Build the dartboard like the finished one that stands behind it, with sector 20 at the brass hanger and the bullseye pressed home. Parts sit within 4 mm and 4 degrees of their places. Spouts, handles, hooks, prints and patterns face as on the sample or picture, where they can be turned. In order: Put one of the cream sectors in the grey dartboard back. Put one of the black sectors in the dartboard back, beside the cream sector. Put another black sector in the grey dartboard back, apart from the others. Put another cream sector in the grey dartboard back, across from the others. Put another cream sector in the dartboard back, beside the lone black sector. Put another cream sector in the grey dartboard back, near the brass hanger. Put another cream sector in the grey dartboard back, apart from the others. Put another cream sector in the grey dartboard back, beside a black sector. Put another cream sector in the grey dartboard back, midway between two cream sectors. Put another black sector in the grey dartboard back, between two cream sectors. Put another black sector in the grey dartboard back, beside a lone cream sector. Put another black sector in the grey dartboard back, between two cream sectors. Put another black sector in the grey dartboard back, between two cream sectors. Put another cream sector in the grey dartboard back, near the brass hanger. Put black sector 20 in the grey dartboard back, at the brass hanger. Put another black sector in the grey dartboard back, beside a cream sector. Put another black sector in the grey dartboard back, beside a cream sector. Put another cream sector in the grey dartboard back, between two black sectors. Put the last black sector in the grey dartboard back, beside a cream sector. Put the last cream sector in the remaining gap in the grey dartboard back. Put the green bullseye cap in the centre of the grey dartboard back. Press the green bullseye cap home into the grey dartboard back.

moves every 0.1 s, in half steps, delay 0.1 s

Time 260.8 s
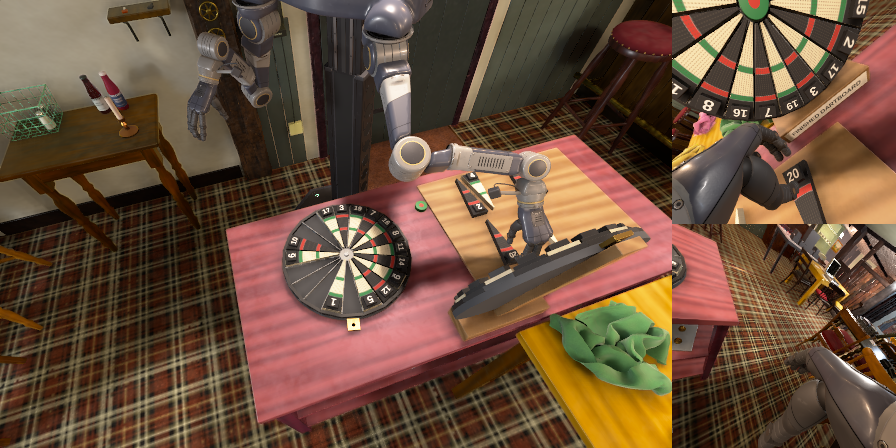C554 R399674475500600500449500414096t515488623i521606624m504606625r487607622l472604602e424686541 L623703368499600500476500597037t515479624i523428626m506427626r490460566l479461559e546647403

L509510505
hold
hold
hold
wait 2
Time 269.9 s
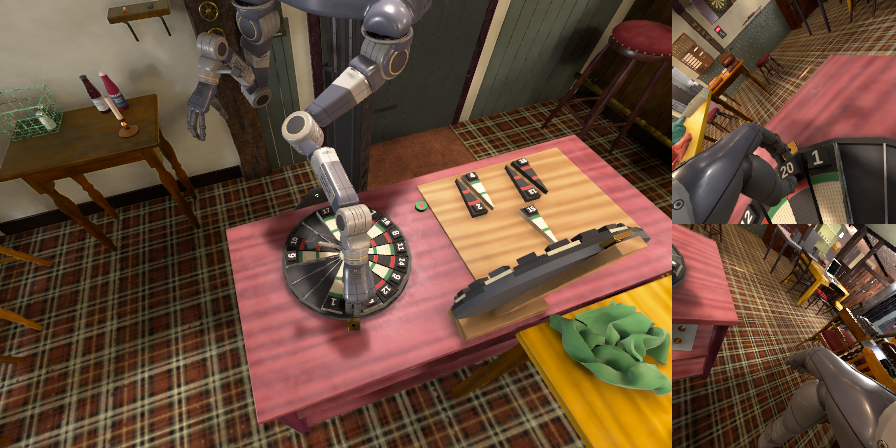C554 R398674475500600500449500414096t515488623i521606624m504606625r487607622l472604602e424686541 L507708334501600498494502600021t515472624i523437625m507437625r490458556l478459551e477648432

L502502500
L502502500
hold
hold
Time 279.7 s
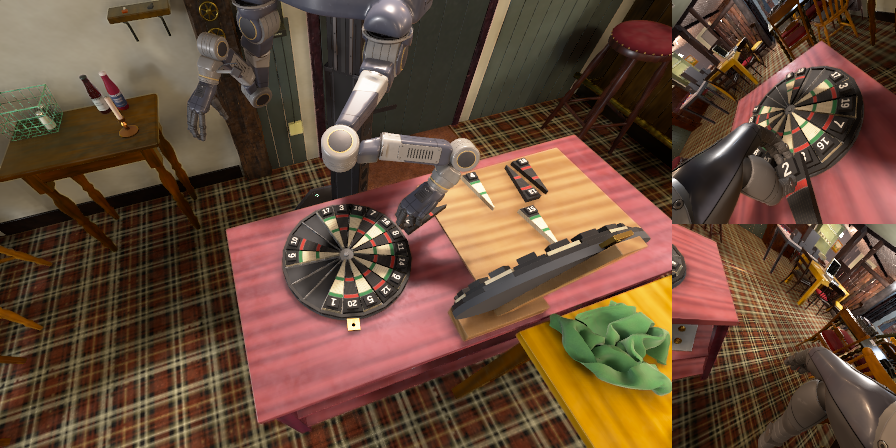C554 R399674475500600500449500414096t515488623i521606624m504606625r487607622l472604602e424686541 L548695390500600500590500545021t515471624i524436625m506435624r490458556l478458551e500639407

L399498518500556502500e428470541
L398498522500556500500e426446543
L395500528500554500500e431422544
L393498533500554502500e434418552
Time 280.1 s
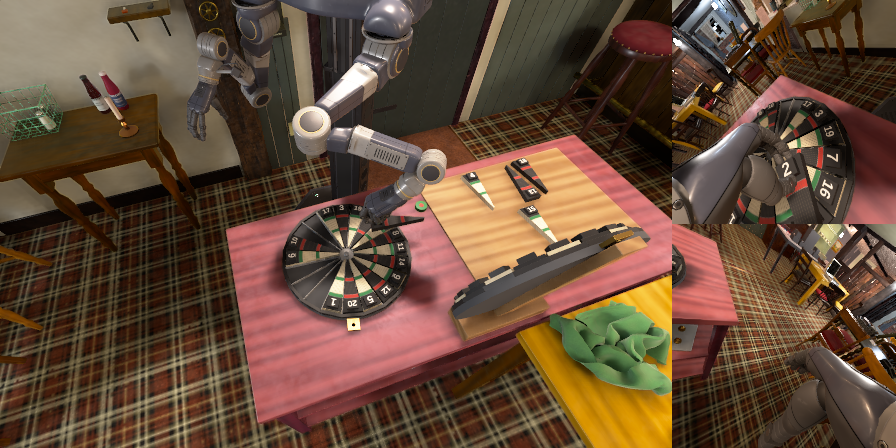C554 R398674475500600500449500414096t515488623i521606624m504606625r487607622l472604602e423686541 L525695394500600500600500503021t515471624i524436625m506435624r490458556l478458551e483630416

L392498537500556500500e439450567
L390500543500556500500e437476586
L389502547502554502500e444492593
L394504544502550502500e458498585
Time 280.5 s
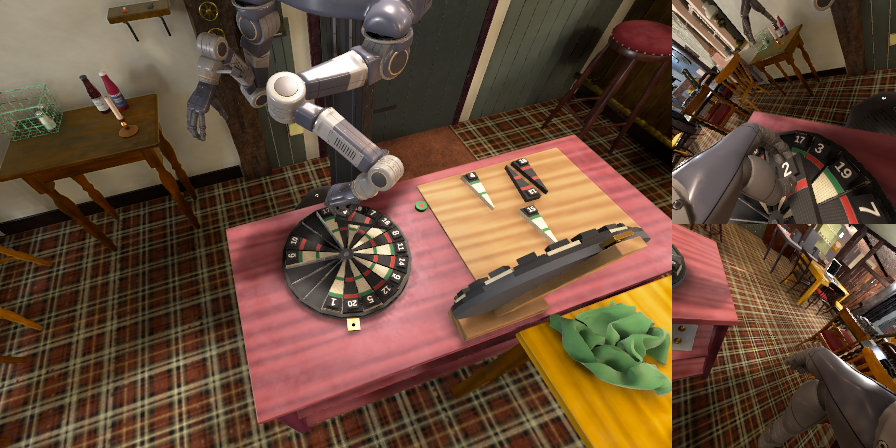C554 R398674475500600500449500414096t515488623i521606624m504606625r487607622l472604602e424686541 L497695403500600500590500456021t515471624i524436625m506435624r490458556l478458551e466618437

L408512541502546504500e470498570
L426516535502538504500
L443518527502528504500
L460518521502520504500
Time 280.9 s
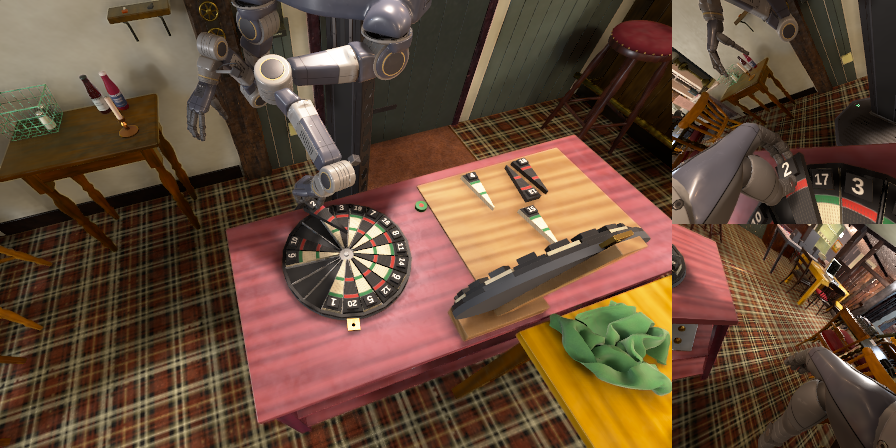C554 R398674475500600500449500414096t515488623i521606624m504606625r487607622l472604602e423686541 L477698412499600502570502429021t515471624i524436625m506435624r490458556l478458551e461619450

L475514513502512504500
L489508505502506504500
L496504502
L500500502500502502500
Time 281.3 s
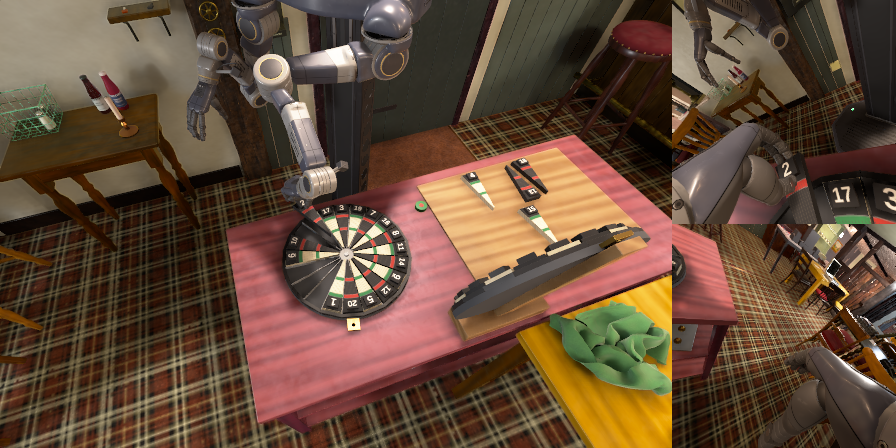C554 R398674475500600500449500414096t515488623i521606624m504606625r487607622l472604602e423686541 L472701415497600504564504423021t515471624i524436625m506435624r490458556l478458551e461620452

hold
hold
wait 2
L504500500
L506500499
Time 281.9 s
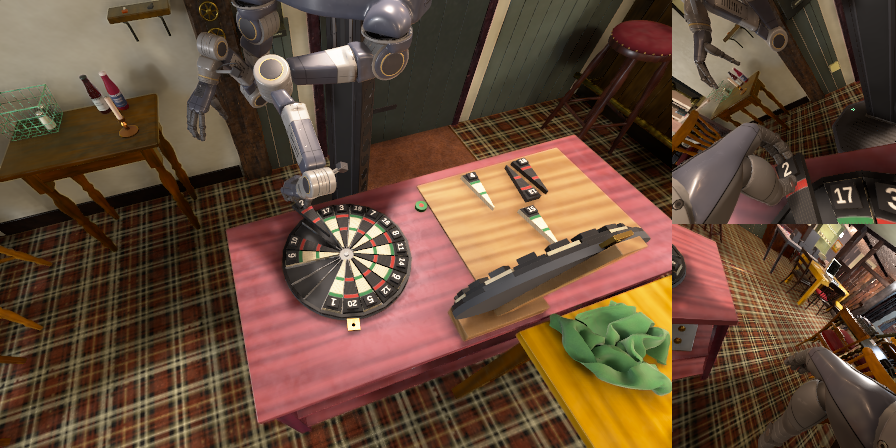C554 R398674475500600500449500414096t515488623i521606624m504606625r487607622l472604602e423686541 L471701415497600504563505423021t515471624i524436625m506435624r490458556l478458551e461620452

hold
hold
hold
L504506500502498500500
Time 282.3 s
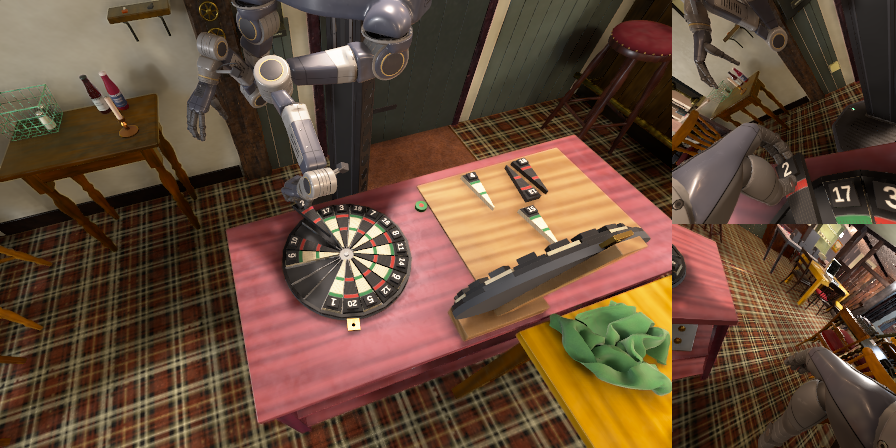C554 R398674475500600500449500414096t515488623i521606624m504606625r487607622l472604602e423686541 L472701414497600504563505423021t515471624i524436625m506435624r490458556l478458551e461621451

L504512500502496500500
L504518498e503502490
L506520497500498500500e505506487
L509516491
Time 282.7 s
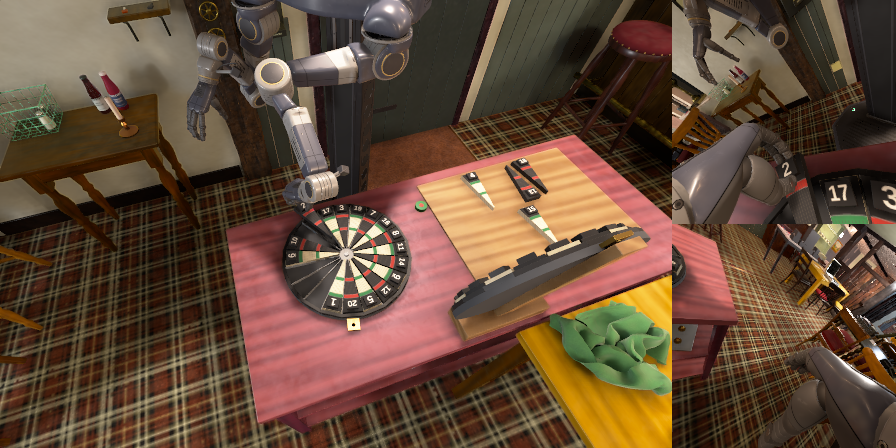C554 R398674475500600500449500414096t515488623i521606624m504606625r487607622l472604602e423686541 L472705414497600505565506424021t515471624i524436625m506435624r490458556l478458551e461622449

L515512486500500500500
L520506480
L524502477
L524502477
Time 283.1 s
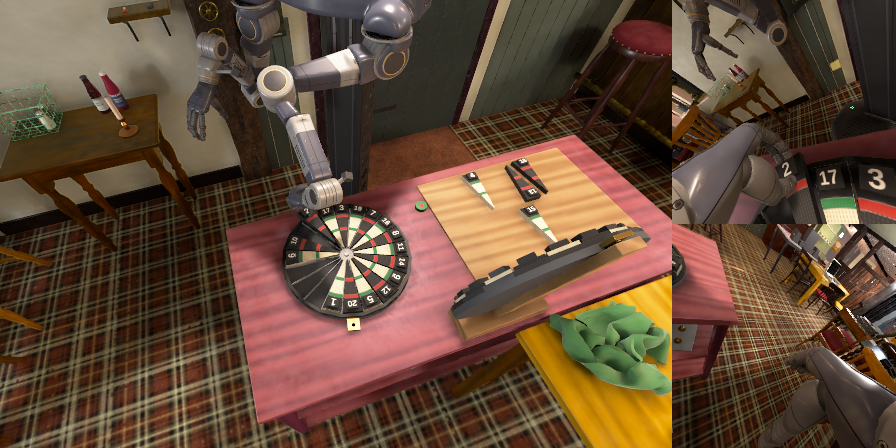C554 R398674475500600500449500414096t515488623i521606624m504606625r487607622l472604602e424686541 L476707410497600505565506424021t515471624i524436625m506435624r490458556l478458551e463625444

L522500479
L516498484
L511500489
L505504495498500496500
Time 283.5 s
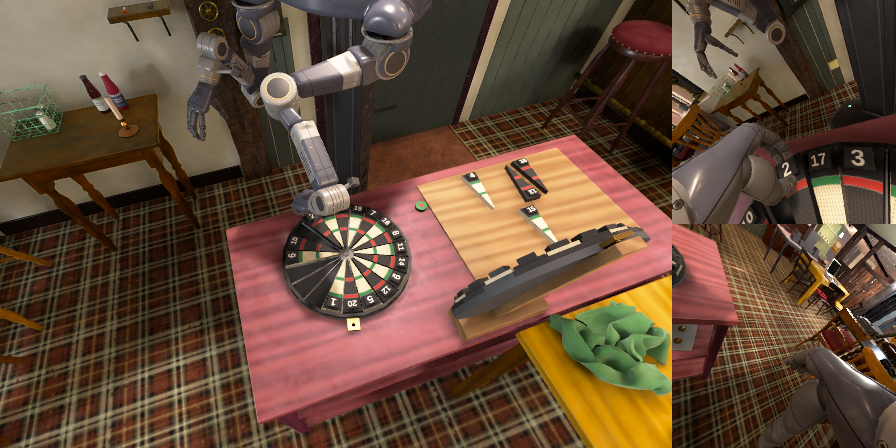C554 R398674475500600500449500414096t515488623i521606624m504606625r487607622l472604602e424686541 L479707406497600505565506424021t515471624i524436625m506435624r490458556l478458551e465626440

L502506502495500495500
L500508504494500497500
L500508504494500497500
L500506504
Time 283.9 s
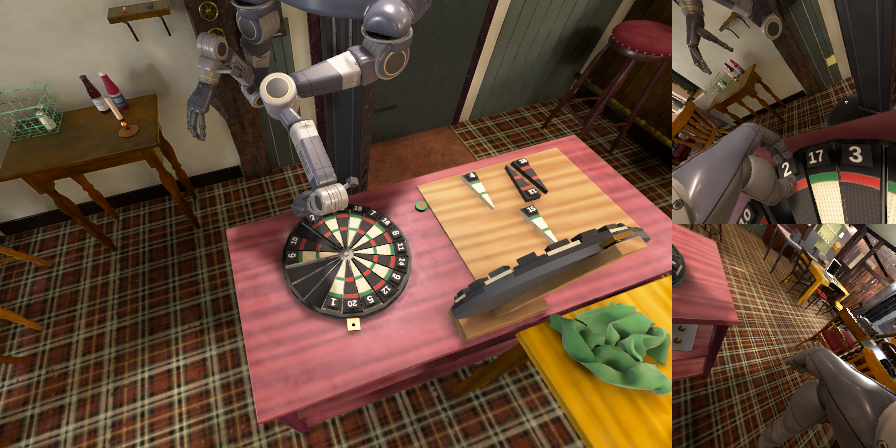C554 R398674475500600500449500414096t515488623i521606624m504606625r487607622l472604602e424686541 L479709406500600501565501424021t515471624i524436625m506435624r490458556l478458551e464627443

L500504502498500498500e498496502
hold
hold
Lt503484495i498510497m500506498r500499500
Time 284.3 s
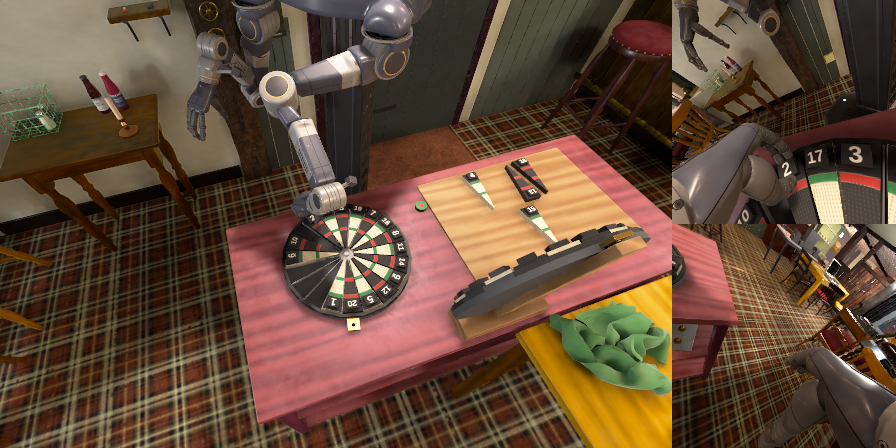C554 R398674475500600500449500414096t515488623i521606624m504606625r487607622l472604602e423686541 L479709406501600500565499424021t515471624i524435625m507435624r490457556l478458551e464627444

Lt501494498i499503499m500502499r500499500
L502498502t500501500i500499500m500499500r500501500
L502496502t500502500i500498500m500498500r500501500
L502492500t500503500i500497500m500497500
L502486500t500504500i500496500m500496500
L502476502t500505500i500494500m500495500r500500503l500500503
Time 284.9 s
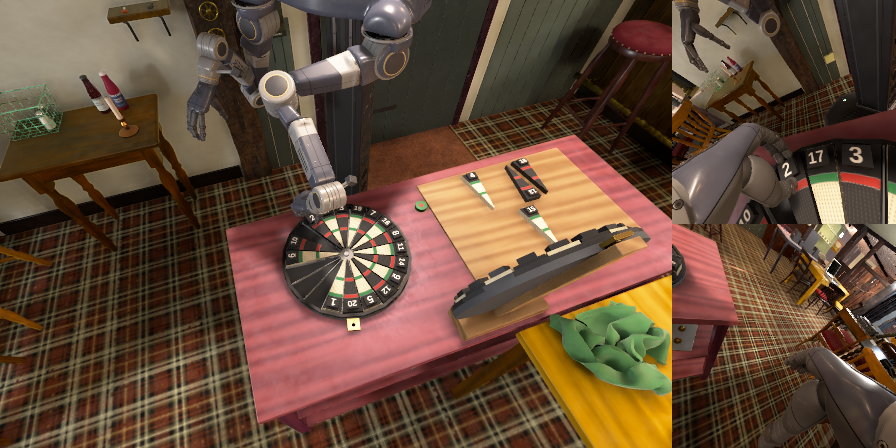C554 R398674475500600500449500414096t515488623i521606624m504606625r487607622l472604602e423686541 L479708406501600500565499424028t515475624i524432625m507431624r490458556l478458551e464626444

L502470502m500497501r500501504l500501503
L508462499500498500500r500501507l501502506
L520458496500494502500l500501504
L535462492500486502500r500501504l500500503e506476479
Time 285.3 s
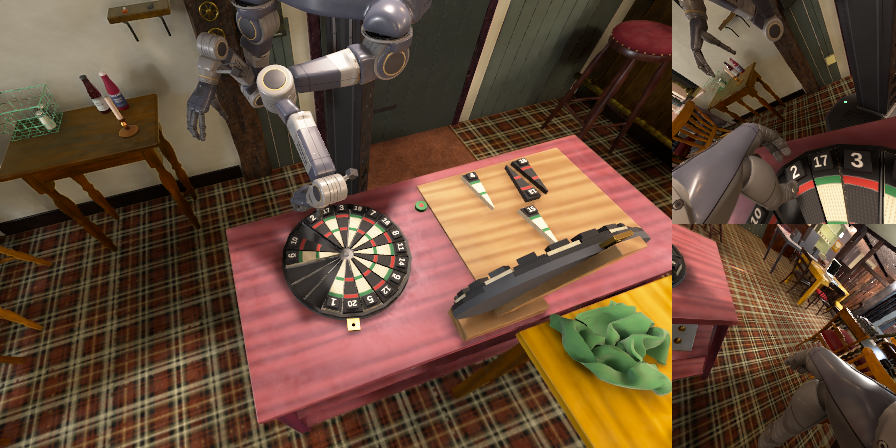C554 R398674475500600500449500414096t515488623i521606624m504606625r487607622l472604602e423686541 L480701406501600500566499425036t515478624i524427625m507428625r490459562l479460555e463623445

L553472488500480502500m500499500r500500502l500500502e513464460
L571480484500474502500r500500502e524464443
L588488480500468500500r500500502e533484436
L606494476500460500500l500500501e551484418
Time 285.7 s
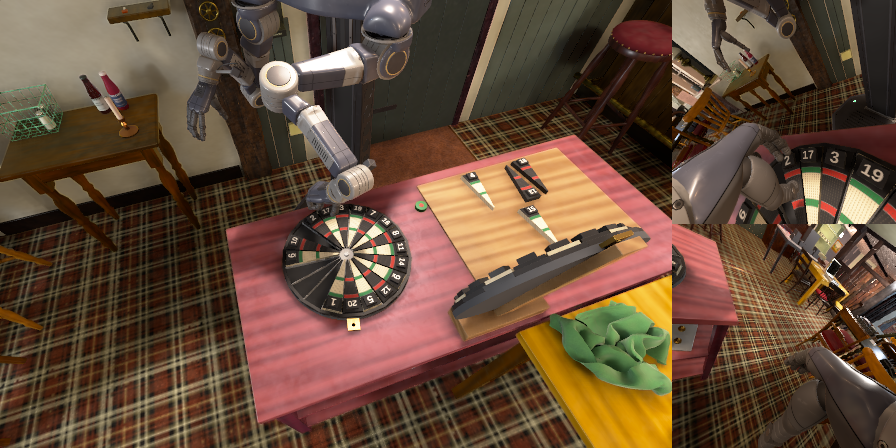C554 R398674475500600500449500414096t515488623i521606624m504606625r487607622l472604602e423686541 L496695402500600500580500440036t515479624i524427625m507427625r490460565l478460558e468616433

L620498474500456500500e568486406
L624500476500454500500e578500410
L624500479500452498500l501501501e585510418
L625500481500450498500e592510427
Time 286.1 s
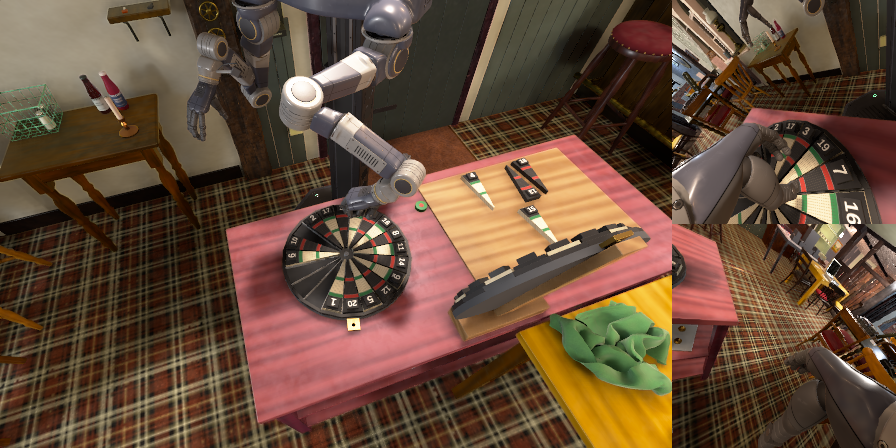C554 R398674475500600500449500414096t515488623i521606624m504606625r487607622l472604602e423686541 L519695396499600500595501468036t515479624i524427625m507427625r490460566l478460559e480615417

L625500483500450500500e601512432
L625500487500450500500e604512444
L626498491500450498500e609508453
L625498498500450498500e613506465
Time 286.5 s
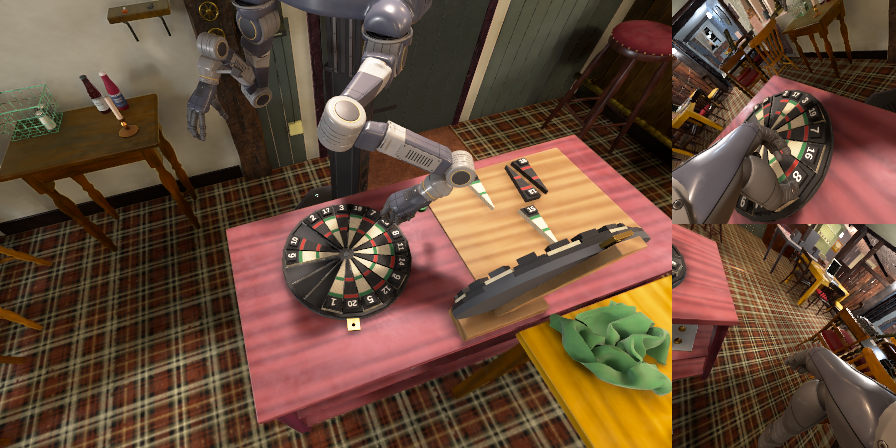C554 R399674475500600500449500414096t515488623i521606624m504606625r487607622l472604602e424686541 L550695392500600500599500511036t515479624i524427625m507427625r490460566l479461560e509617399

L623500502500448500500e616506474
L624500508500448500500e615504485
L622500514500448498500e606500494
L621498520500446498500e605500504
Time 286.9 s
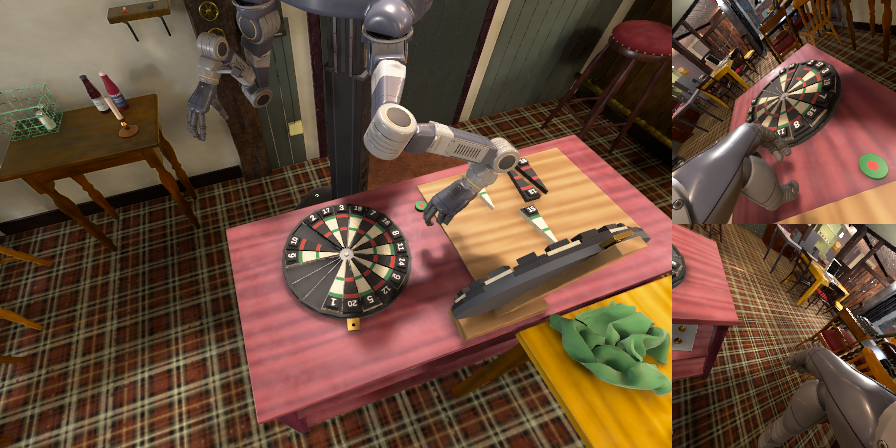C554 R399674475500600500449500414096t515488623i521606624m504606625r487607622l472604602e423686541 L578695393499600501587500550036t515479624i524427625m507427625r490460566l479461560e535618395

L618496527498446498500e604498512
L615498533500448498500e597496519
L613500537500448498500e589496524
L612498541500448498500e586500530
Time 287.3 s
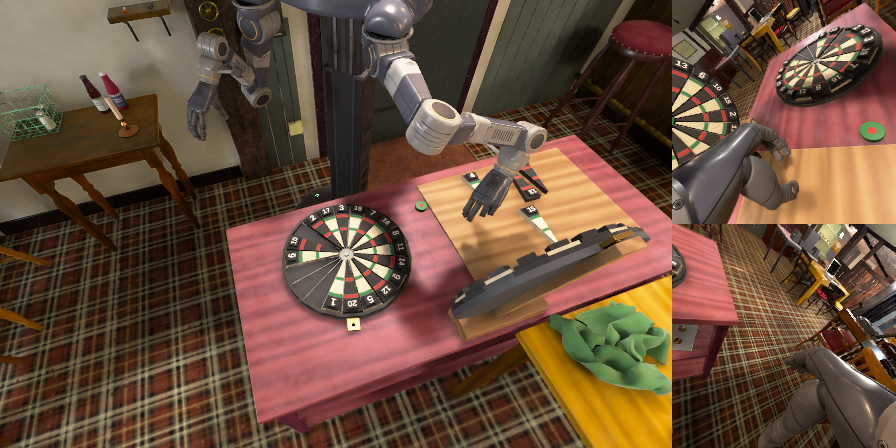C554 R399674475500600500449500414096t515488623i521606624m504606625r487607622l472604602e423686541 L605695399499600500559500581036t515479624i524427625m507427625r490460566l479461560e557618398

L610498548500448498500e581500535
L609498552500446498500e579500541
L607498556500446498500
L606502560500448498500
